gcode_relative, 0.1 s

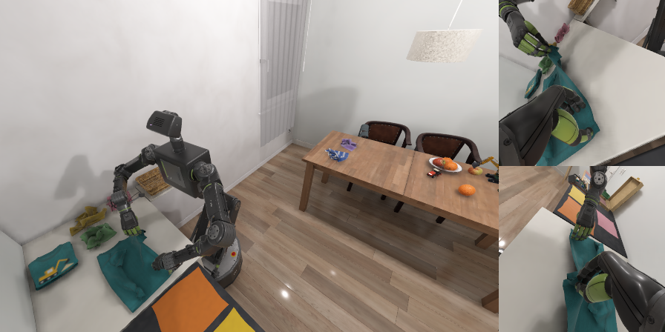R 352 -104 869, 2 2 -100, 37 93 2, 0, tips 16 42 122, 20 56 126, 5 54 124, -12 50 122, -28 52 109. L 386 151 777, 17 -6 -98, 11 99 -4, 41, tips 15 -19 124, 21 -75 125, 4 -74 125, -13 -75 121, -27 -77 109. Base. Camera 538 813 1774, -67 -46 -58, -55 84 -4

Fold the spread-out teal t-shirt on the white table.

T2 G91 G1 X-0.2 Y-0.8 Z-0.1 A0.0 B0.0 C0.0 S16.1
T2 M100 (thumb) 0.5 -10.9 -3.6
T2 M100 (index) -0.5 6.0 -1.5
T2 M100 (middle) 0.0 3.3 -1.0
